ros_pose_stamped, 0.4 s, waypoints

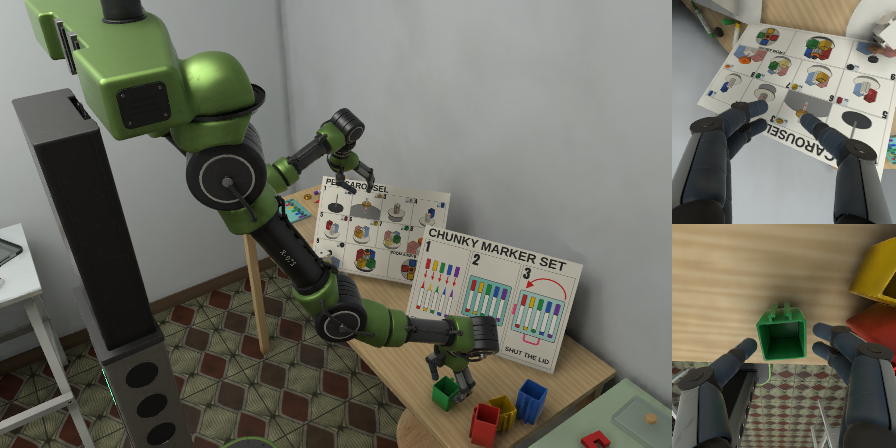R 520 -331 63, 1 0 -100, 11 -99 0, 61, tips 0 -39 145, 12 39 147, -12 39 146. L 660 230 310, 44 -14 -89, -56 73 -39, 35, tips 0 27 145, 12 -26 146, -12 -26 146. Base. Camera -186 -962 1169, 44 70 -56, 83 -55 -3
right_pose: {position: {x: 0.5199, y: -0.3306, z: 0.0629}, orientation: {x: 0.998, y: 0.056, z: 0.004, w: 0.000}}
right_gripper: {position: 0.0611}
right_thumb: {thumb_x: 0.0000, thumb_y: -0.0389, thumb_z: 0.1448}
right_index: {index_x: 0.0115, index_y: 0.0394, index_z: 0.1465}
right_middle: {middle_x: -0.0115, middle_y: 0.0393, middle_z: 0.1465}
left_pose: {position: {x: 0.6604, y: 0.2300, z: 0.3101}, orientation: {x: -0.341, y: 0.909, z: -0.146, w: 0.189}}
left_gripper: {position: 0.0354}
left_thumb: {thumb_x: 0.0000, thumb_y: 0.0269, thumb_z: 0.1455}
left_index: {index_x: 0.0115, index_y: -0.0256, index_z: 0.1465}
left_middle: {middle_x: -0.0115, middle_y: -0.0256, middle_z: 0.1465}
base: {forward: 0.0000, left: 0.0000, turn_left: 0.000}

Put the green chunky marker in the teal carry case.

right_pose: {position: {x: 0.5079, y: -0.4036, z: 0.1290}, orientation: {x: 0.994, y: -0.039, z: 0.099, w: 0.002}}
right_gripper: {position: 0.0737}
right_thumb: {thumb_x: 0.0000, thumb_y: -0.0460, thumb_z: 0.1452}
right_index: {index_x: 0.0115, index_y: 0.0447, index_z: 0.1464}
right_middle: {middle_x: -0.0115, middle_y: 0.0446, middle_z: 0.1464}
left_pose: {position: {x: 0.6598, y: 0.2303, z: 0.3103}, orientation: {x: -0.341, y: 0.909, z: -0.146, w: 0.189}}
left_gripper: {position: 0.0357}
left_thumb: {thumb_x: 0.0000, thumb_y: 0.0274, thumb_z: 0.1451}
left_index: {index_x: 0.0115, index_y: -0.0260, index_z: 0.1465}
left_middle: {middle_x: -0.0115, middle_y: -0.0260, middle_z: 0.1465}
base: {forward: -0.0001, left: 0.0000, turn_left: 0.000}
